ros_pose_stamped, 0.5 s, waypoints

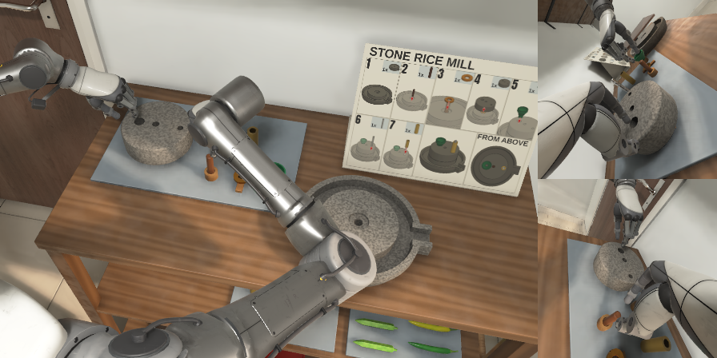R 652 -65 116, 1 0 -100, 56 83 0, 16, tips 15 28 134, 16 72 135, 7 47 80, -11 44 72. L 703 172 94, 28 -16 -95, -20 96 -22, 19, tips 15 -26 134, 16 -75 136, 7 -47 80, -11 -44 72. Camera -24 -406 934, 60 17 -78, 31 -95 2
right_pose: {position: {x: 0.6524, y: -0.0649, z: 0.1165}, orientation: {x: 0.296, y: 0.955, z: 0.000, w: 0.003}}
right_gripper: {position: 0.0157}
right_thumb: {thumb_x: 0.0148, thumb_y: 0.0279, thumb_z: 0.1344}
right_index: {index_x: 0.0162, index_y: 0.0724, index_z: 0.1352}
right_middle: {middle_x: 0.0066, middle_y: 0.0471, middle_z: 0.0804}
right_ring: {ring_x: -0.0108, ring_y: 0.0437, ring_z: 0.0716}
left_pose: {position: {x: 0.7027, y: 0.1722, z: 0.0940}, orientation: {x: -0.113, y: 0.980, z: -0.097, w: 0.133}}
left_gripper: {position: 0.0186}
left_thumb: {thumb_x: 0.0145, thumb_y: -0.0262, thumb_z: 0.1344}
left_index: {index_x: 0.0161, index_y: -0.0748, index_z: 0.1358}
left_middle: {middle_x: 0.0069, middle_y: -0.0473, middle_z: 0.0800}
left_ring: {ring_x: -0.0108, ring_y: -0.0436, ring_z: 0.0715}

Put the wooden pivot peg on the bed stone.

right_pose: {position: {x: 0.6535, y: -0.0684, z: 0.0824}, orientation: {x: 0.296, y: 0.955, z: 0.000, w: -0.002}}
right_gripper: {position: 0.0112}
right_thumb: {thumb_x: 0.0158, thumb_y: 0.0324, thumb_z: 0.1344}
right_index: {index_x: 0.0162, index_y: 0.0699, index_z: 0.1352}
right_middle: {middle_x: 0.0067, middle_y: 0.0471, middle_z: 0.0807}
right_ring: {ring_x: -0.0108, ring_y: 0.0439, ring_z: 0.0712}
left_pose: {position: {x: 0.7027, y: 0.1719, z: 0.0943}, orientation: {x: -0.113, y: 0.980, z: -0.097, w: 0.132}}
left_gripper: {position: 0.0185}
left_thumb: {thumb_x: 0.0145, thumb_y: -0.0256, thumb_z: 0.1347}
left_index: {index_x: 0.0158, index_y: -0.0752, index_z: 0.1358}
left_middle: {middle_x: 0.0069, middle_y: -0.0472, middle_z: 0.0800}
left_ring: {ring_x: -0.0108, ring_y: -0.0436, ring_z: 0.0716}
